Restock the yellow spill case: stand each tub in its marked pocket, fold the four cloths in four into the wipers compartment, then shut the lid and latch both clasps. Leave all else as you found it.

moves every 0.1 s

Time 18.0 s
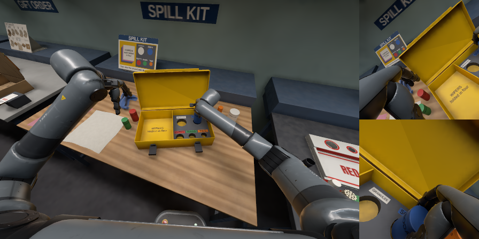C548 R532637387501600500493500600048t518511624i526576625m506575624r486543556e582596285 L441584348501600500495500400096t517513622i529394623m506393625r487460567e389586266 E503548

R500511499
R500511500
R500511500
R500511500
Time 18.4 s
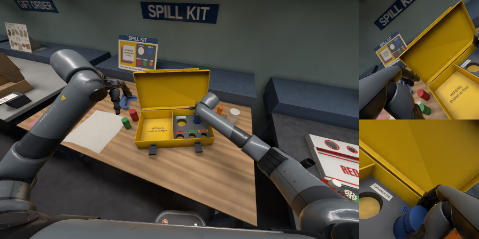C548 R532642387501600500493500600048t518511624i526576625m506575624r486543556e581597284 L441584348501600500495500400096t517513622i529394623m506393625r487460567e389586266 E503548

R500510499
R500508499
R499504500t501528495
hold
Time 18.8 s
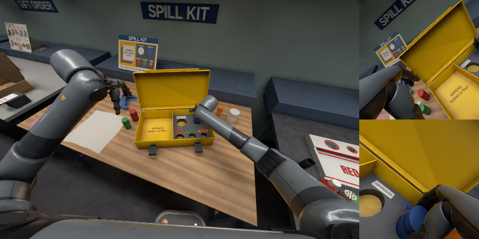C548 R532645387501600501493499600048t517511624i526576625m506575624r486543556e580598284 L441584348501600500495500400096t517513622i529394623m506393625r487460567e389586266 E503548

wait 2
R501500500t501514499i499492499m500494499
Rt501500500i500500501m500499500
Rt500499500i500501500m500501500
Rt500499500i500501500m500502500
Rt500499500i500502500m500502500
Rt500498500i500503500m500503500
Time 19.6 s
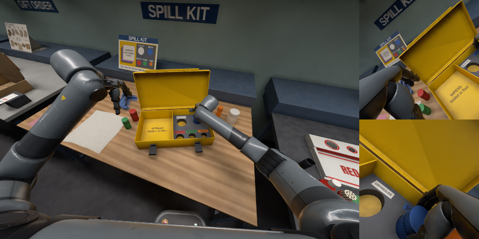C548 R532645387501600501493499600053t517509624i526578625m506578625r486543556e580598284 L441584348501600500495500400096t517513622i529394623m506393625r487460567e389586266 E503548

Rt500493500i501510500m500509500r500499504
Rt500492500i501511500m500512500r500497506
Rt500496500i501508499r500497507
Rr500499505
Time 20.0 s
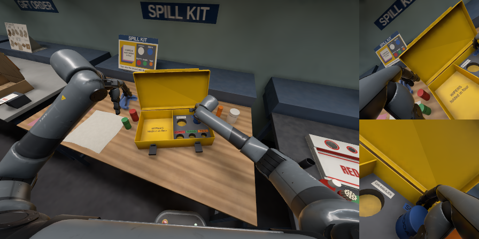C548 R532646387501600501493500600071t517502624i527589625m506589625r487540562e580598284 L441584348501600500495500400096t517513622i529394623m506393625r487460567e389586266 E503548

Rt500501500r500500504
hold
Rr500500502
hold
hold
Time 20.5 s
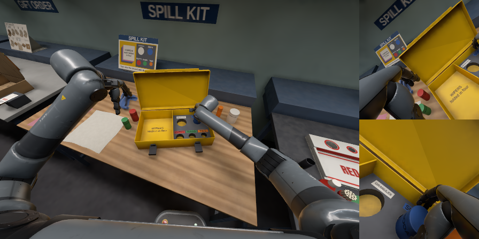C548 R532645387501600501493500600071t517503624i528590624m506591625r487540567e580598284 L441584348501600500495500400096t517513622i529394623m506393625r487460567e389586266 E503548

R500495499t500494500i501506500m500506500
R500489499t500492500i501509500m500509500
R500481500
R500474500
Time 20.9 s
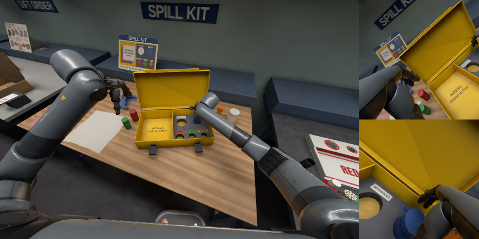C548 R532640387501600501493499600088t517495624i528599625m506599625r487540567e581597284 L441584348501600500495500400096t517513622i529394623m506393625r487460567e389586266 E503548

R506468501
R515466502500501500500
R530477504500502500500
R542490505499502500500e521491496
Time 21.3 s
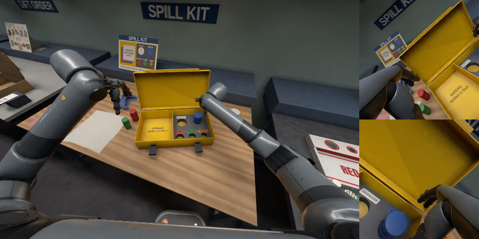C548 R539629388501600501494499600088t517494624i528599624m506599625r487540567e586594285 L441584348501600500495500400096t517513622i529394623m506393625r487460567e389586266 E503548

R549497506499502500500
R549499507500503500500
R549500506500503500500
R549500506500503500500
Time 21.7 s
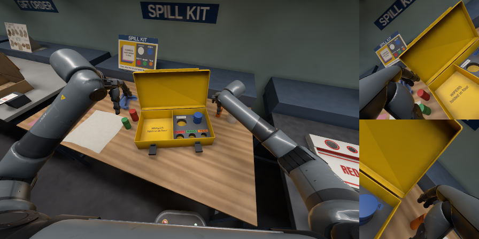C548 R560628390501600500498500600088t517494624i528599624m506599625r487540567e594590282 L441584348501600500495500400096t517513622i529394623m506393625r487460567e389586266 E503548

R549499506500503500500
R549499506500503500500
R549500506500503500500
R548501506
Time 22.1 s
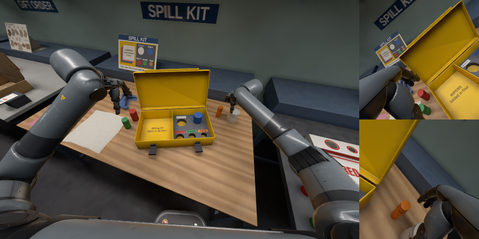C548 R581628393500600500502500600088t517494624i528599624m506599625r487540567e599587280 L441584348501600500495500400096t517513622i529394623m506393625r487460567e389586266 E503548

R543508505500502500500
R534516504500502500500
R520524503
R507527501
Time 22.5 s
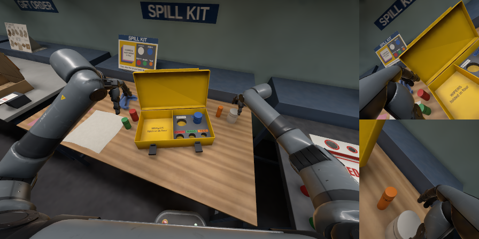C548 R596634395500600500504500600088t517495624i528599624m506599625r487540567e599586281 L441584348501600500495500400096t517513622i529394623m506393625r487460567e389586266 E503548

R501527500e495505499
R500525500e495504500
R500519500
R500513499
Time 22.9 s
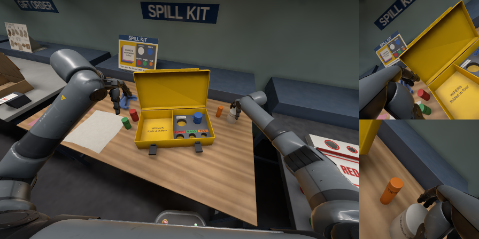C548 R596645395500600500504500600088t517495624i528599624m506599625r487540567e597589281 L441584348501600500495500400096t517513622i529394623m506393625r487460567e389586266 E503548

R500506500
hold
hold
hold
Rt500504500i499494500m500495500
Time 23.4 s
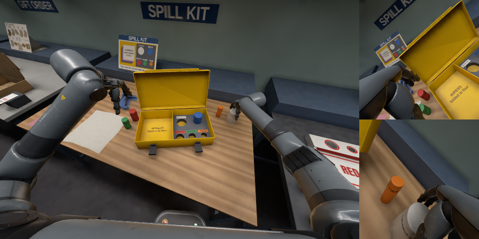C548 R596646395500600500504500600088t517495624i528599625m506599625r487540567e596589281 L441584348501600500495500400096t517513622i529394623m506393625r487460567e389586266 E503548

hold
Rt500504500i499495500m500495500
Rt500503500i499494500m500495500
Rt500503500m500495500
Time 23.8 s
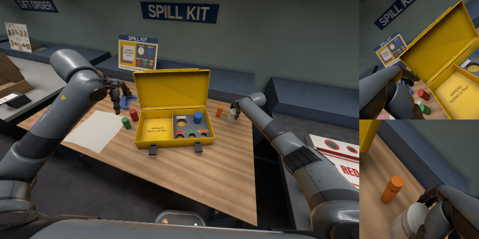C548 R596646395500600500504500600074t517500624i528590625m506592625r487540567e596589281 L441584348501600500495500400096t517513622i529394623m506393625r487460567e389586266 E503548

Rt500503500i499495500m500495500
Rt500503500i499495500m500495500
Rt500503500i499495500m500495500
Rt500503500i499495500m500495500
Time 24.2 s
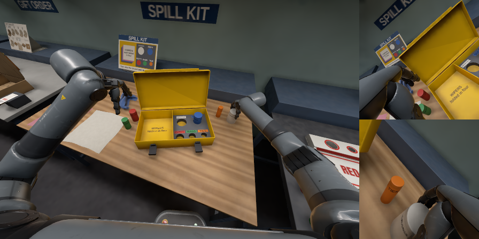C548 R596646395500600500504500600065t517504624i527584625m506586625r487540567e596589281 L441584348501600500495500400096t517513622i529394623m506393625r487460567e389586266 E503548

Rt500503500i500501500m500495500
Rt500503500i500502500m500495500
Rt500498500m500495500
Rt500507500i500494500m500496499r500500499
Rt500519499i499489499m500492498r500500497
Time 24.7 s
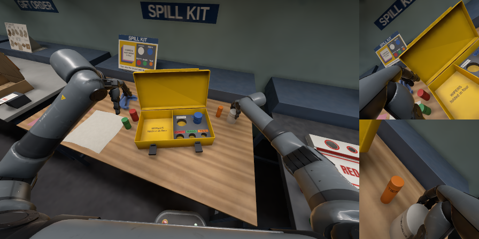C548 R596646395500600500504500600062t517504624i527584625m506581625r487540567e596589281 L441584348501600500495500400096t517513622i529394623m506393625r487460567e389586266 E503548

Rt501529497i499486499m500489497
Rt501527497r500500497
Rt502528497i499486499m500486497r500500497
Rr500500497
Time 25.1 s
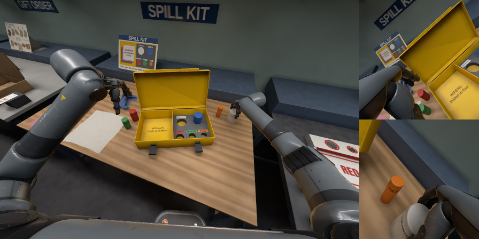C548 R596646395500600500504500600058t516507624i527582625m506581624r487540562e596589281 L441584348501600500495500400096t517513622i529394623m506393625r487460567e389586266 E503548

Rr500500497
hold
Rt503528496r500501497
R500497499
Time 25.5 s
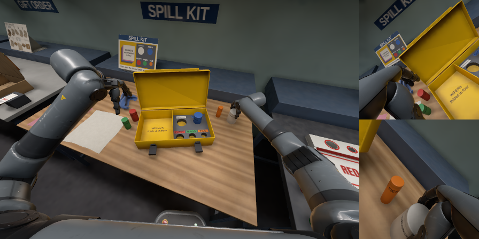C548 R596646395500600500504500600058t516507624i527582625m506581625r487541558e596589281 L441584348501600500495500400096t517513622i529394623m506393625r487460567e389586266 E503548

R500493499
R500485500r500501499
R500478500
R499470500
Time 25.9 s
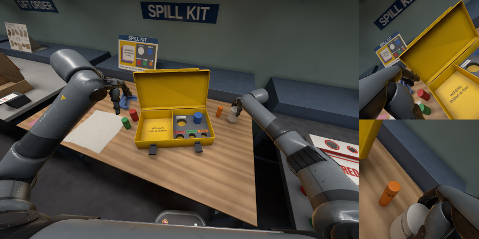C548 R596641395500600500504500600058t517507624i527582625m506581625r487542557e598588281 L441584348501600500495500400096t517513622i529394623m506393625r487460567e389586266 E503548

R498464499
R493461494
R484463486500499500500
R476468479500498500500
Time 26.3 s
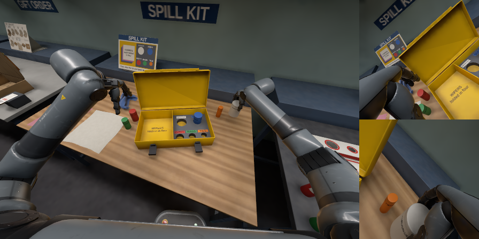C548 R591624391501600501504499600058t517507624i527582625m506581625r487542557e603585278 L441584348501600500495500400096t517513622i529394623m506393625r487460567e389586266 E503548

R470474475500498500500
R464479476500497500500
R461482479499497500500e504501494
R457487485499497500500e498501501
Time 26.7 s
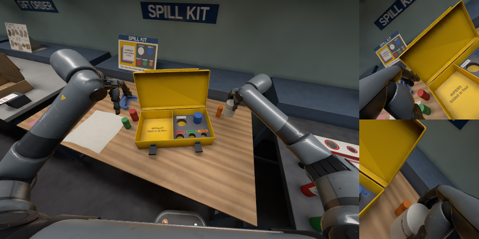C548 R578616383501600501500499600058t517507624i527582625m506581625r487542557e606586273 L441584348501600500495500400096t517513622i529394623m506393625r487460567e389586266 E503548

R454491492499497500500e492502508
R452496497499497501500
R452498501500497501500
R452499502500497500500t504527497i499486498r500501499
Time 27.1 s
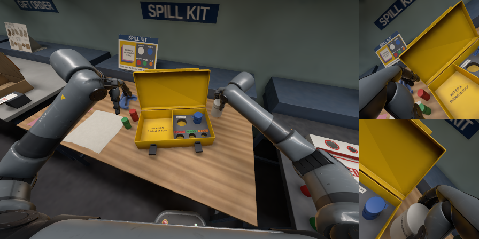C548 R555613381500600501495499600058t517507624i527582625m506581625r487542557e601588278 L441584348501600500495500400096t517513622i529394623m506393625r487460567e389586266 E503548

R452500502500497500500
R452499502500497500500
R452499503500497500500
R453500503500497500500
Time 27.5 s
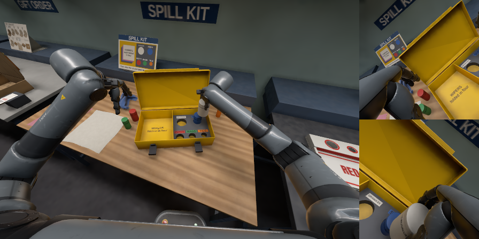C548 R535613382501600500491500600058t518507624i527582625m506581625r486543556e591589286 L441584348501600500495500400096t517513622i529394623m506393625r487460567e389586266 E503548

R453500502500497501500
R453499502501496501500
R453499503501497500500t501528496e473494515
R456507502500497500500
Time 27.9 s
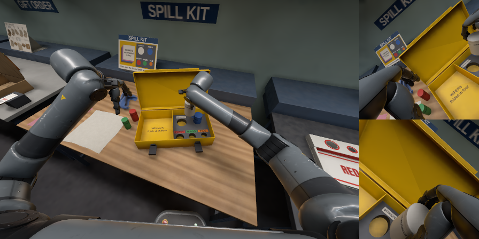C548 R514614383501600500486500599058t518507624i527582625m506581625r486543556e579588292 L441584348501600500495500400096t517513622i529394623m506393625r487460567e389586266 E503548

R461517502
R471528501500498500500
R485533501
R496534500
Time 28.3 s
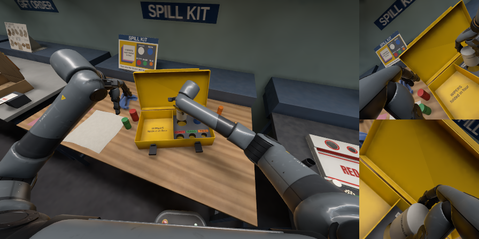C548 R504627384501600500484500599058t517507624i527582625m506581625r486543556e570590293 L441584348501600500495500400096t517513622i529394623m506393625r487460567e389586266 E503548

R501529499
R501522499
R501515499
R500508499
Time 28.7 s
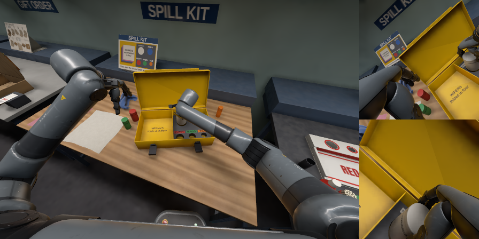C548 R504636383501600500484500599058t517507624i527582625m506581625r486543556e569593291 L441584348501600500495500400096t517513622i529394623m506393625r487460567e389586266 E503548

R500503500
hold
hold
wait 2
R501503499
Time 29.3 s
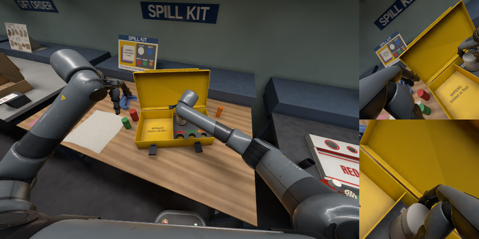C548 R504636384501600500484500599058t517507624i527582625m506581625r486543556e568594291 L441584348501600500495500400096t517513622i529394623m506393625r487460567e389586266 E503548

R502507500
R501510500
R500511500
R500512499
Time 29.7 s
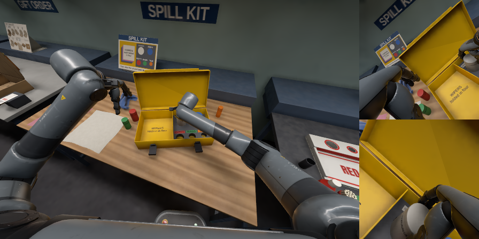C548 R504640384501600500484500599058t517507624i527582625m506581625r486543556e568595290 L441584348501600500495500400096t517513622i529394623m506393625r487460567e389586266 E503548

R500511499
R500510499
R501509500
R501505500
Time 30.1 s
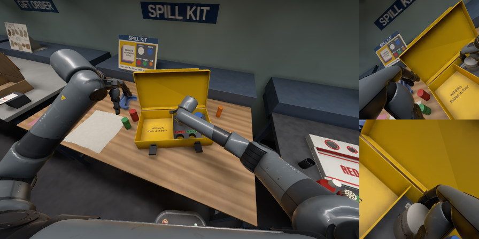C548 R504645384501600500484500599058t517507624i527582625m506581625r486543556e567596289 L441584348501600500495500400096t517513622i529394623m506393625r487460567e389586266 E503548

Rt501528497
hold
hold
R500500500t501514500i500493500m500493499
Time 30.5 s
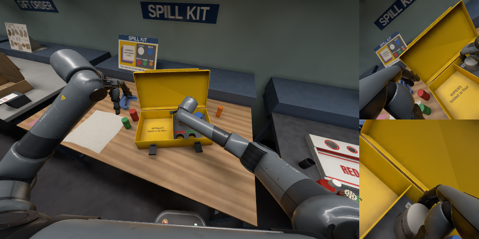C548 R504645384501600500484500599058t517507624i527581625m506581625r486543556e567596289 L441584348501600500495500400096t517513622i529394623m506393625r487460567e389586266 E503548

Rt501500500i500501500m500499500
Rt501499500m500501500
Rt500499500i500502500m500502500
Rt500499500i500502500m500502500
Rt500498500i500503500m500503500
Rt500494500i501509500m500510500r500499504
Rt500494500i501509500m500511500r500497506
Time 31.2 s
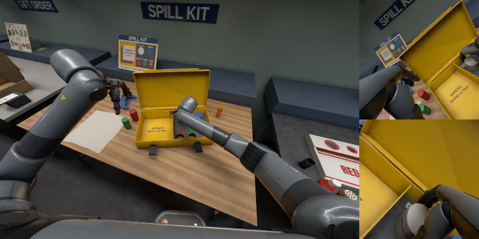C548 R504645384501600500484500599073t517500624i528590625m506590625r487542558e567596290 L441584348501600500495500400096t517513622i529394623m506393625r487460567e389586266 E503548

Rt500497500r500497507
Rr500499505
Rt500501500i500501500r500500504
hold
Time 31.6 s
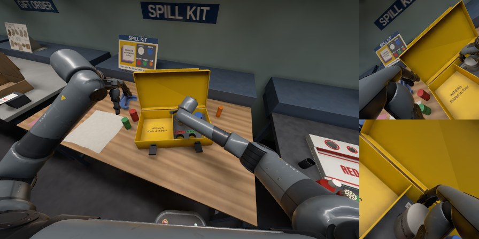C548 R504645384501600500484500599079t517499624i528594625m506595625r487540566e567596290 L441584348501600500495500400096t517513622i529394623m506393625r487460567e389586266 E503548

Rr500500502
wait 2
R500495500t500505500i500495500m500495500 L499501501500499500500t500495502i499505501m500506500
R500489500e504495503 L497503503t500489502i499511501m500511500
R500481500t500505500i500495500m500495500e506493504 L494506505500498500500t500489502i499512501m500512500
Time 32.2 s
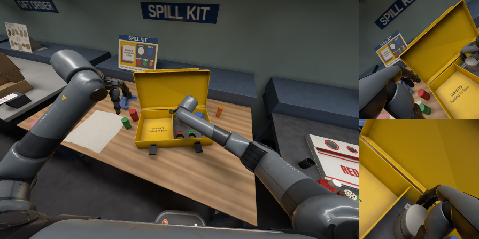C548 R504644384500600500484500599074t517501624i528591625m506592625r487540567e568595290 L440585348501600500496500400096t517510623i529398625m506397625r487460567e389586266 E503548

R501475499t500501500i500499500m500499500e506493504 L492508507500497500500t500489500i499512500m500512500
R506468499t500508500i500496500m500496499r500500499e509492504 L490510509500496500500t500490500i499510500m500511500
R515467499500501500500t500502500i500498500m500498500r500501500 L489512511500495500500t500491500i500504500m500505500
R530477499500502500500t500506500i500497500m500497500r500500499 L488515513500494500500t500496500i500503500m500504500
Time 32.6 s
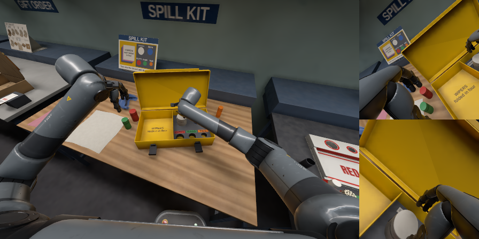C548 R507631383500600501485499599063t517508624i527587625m506587624r487540566e572592291 L436589353501600500501500400065t517494624i527413625m506413625r487460567e389587265 E503548

R543490498500503500500t500498500i500501500m500500501r500500501 L486516515500494501500
R549497498499504500500i500501500 L484517517500493501500t500490500i500507500m500506500r500499498
R549500498499504500500m500501500 L482519518500492500500t499500500i500501500m500501500r500499500
R549500498500504500500t500499500e529498486 L481520519501492500500t500491499i500504499m500505499r500500499
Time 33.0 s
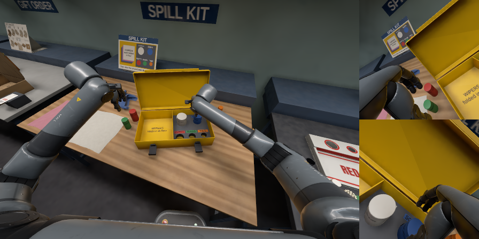C548 R527628383500600501490500599064t517507624i527587625m506587625r487540567e584593286 L428597360500600499512499401054t517488624i527418625m506417625r487459566e390588265 E503548

R549500498500503500500 L481520519501492500500t500504500i500497500m500498500r500500501
R549499498500503500500 L481520518501492500500t500504500
R549501498499504500500 L482520518500492500500r500500501
R550500500500504500500 L482521518500492501500
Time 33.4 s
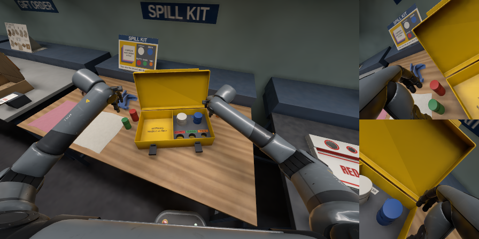C548 R548628382500600501495499600065t517506624i527587625m506588625r487540567e596592279 L420606368501600500524499403059t517491624i527415625m506415625r487459566e391590266 E503548

R548499504500504500500 L482522518500493501500
R543500515500504499500 L484524516501494500500
R537500528500504499500 L486526514501494500500
R527499538500503500500 L488529512500495500500
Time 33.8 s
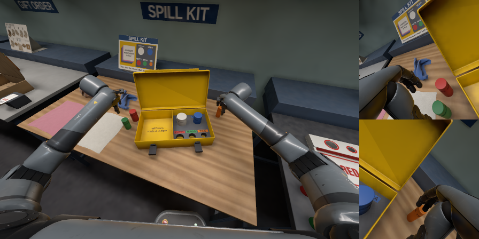C548 R567628389500600501501499600065t517506624i527587625m506588625r487540567e599589279 L413616375500600500533500406060t517492624i527415625m506415625r487459567e394592269 E503548

R518501543500503500500 L491530510500496500500
R512509541 L494528506
R509516533501502500500 L496526503501498500500
R505523519 L498523500
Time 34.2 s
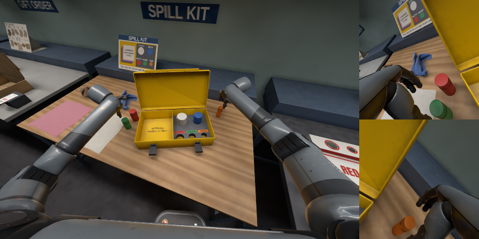C548 R574632405500600500504500600065t517506624i527587625m506588625r487540567e587583291 L410629378500600500537500407060t517492624i527415625m506415625r487459567e397595268 E503548

R502527507501501499500 L500519499
R500527501 L501516499
R500525500 L500513500
R499520500 L500510500
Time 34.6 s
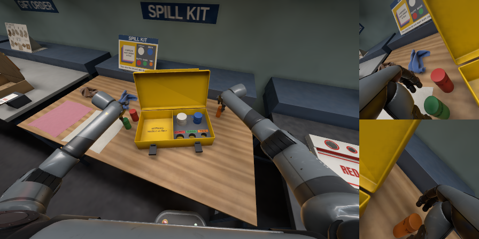C548 R574643407500600500505500600065t517506624i527587625m506588625r487540567e581585293 L410636378500600500538500407060t517492624i527415625m506415625r487459567e398597267 E503548

R500513500 L500507500
R500506500
hold
hold
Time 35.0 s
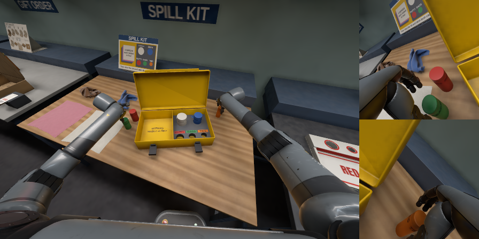C548 R574646407500600501505499600065t517506624i527587625m506588625r487540567e579585294 L410638378500600500538500407060t517492624i527415625m506415625r487459567e398598267 E503548

L500500500
R500500500 L500501500
L500504500
L501507500
L501511501
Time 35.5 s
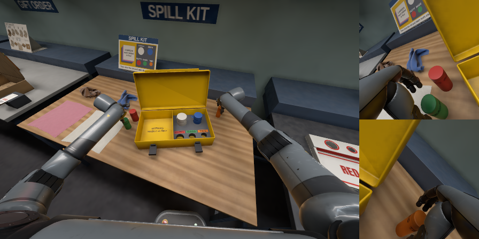C548 R575647407501600501505499600065t517506624i527587625m506588625r487540567e579585293 L410640378500600500538500407060t517492624i527415625m506415625r487459567e399599267 E503548

L501515501
L501517501
L502516500
L502513500
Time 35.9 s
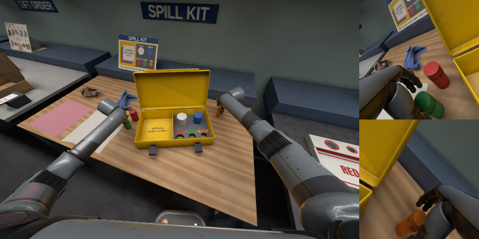C548 R575647407501600501505499600065t517506624i527587625m506588625r487540567e579585293 L411646378500600500538500407060t517492624i527415625m506415625r487459567e401600267 E503548

L501508500
L500504500
hold
hold
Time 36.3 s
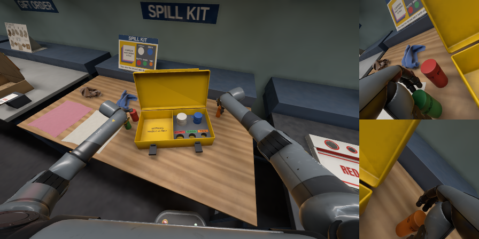C548 R575647407501600501505499600065t517506624i527587625m506588625r487540567e579585293 L411649378500600500538500407060t517492624i527415625m506415625r487459567e401601267 E503548

L500500500
Rt500502500i500497500m500497500 Lt500498500i500502500m500503500
Rt500504500i500495500m500495500 Lt500496500i500504500m500505500
Rt500504500m500495500 Li500504500m500505500
Rt500504500i500495500m500495500 Lt500496500i500505500m500505500
Rt500504500i500495500m500495500 Lt500497500i500505500m500505500
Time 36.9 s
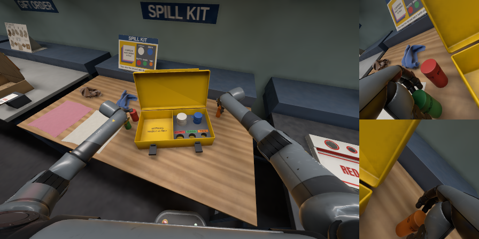C548 R575647407501600501505499600055t517510624i527582625m506582625r487540567e579585293 L411649378500600500538500407051t517488624i527420625m506421625r487459567e401601267 E503548

Rt500504500i500495500m500495500 Lt500496500i500505500m500505500
Rt500504500i500495500m500495500 Lt500496500i499505500m500505500
Rt500504500i500495500m500495500 Lt500496500i499506500m500505500
Rt500504500i500495500m500495500 Lt500496500i499506500m500505500
